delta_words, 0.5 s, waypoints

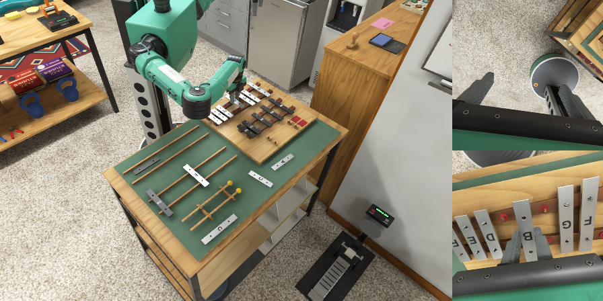R 41 975 1175, 0 100 0, 73 0 69, 23. L 170 743 1655, 0 100 0, -33 0 -94, 110. Base. Camera 1054, 0 76 65, 100 0 0

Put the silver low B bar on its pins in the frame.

R down 17 near 1 close 8 L right 0 B500500500
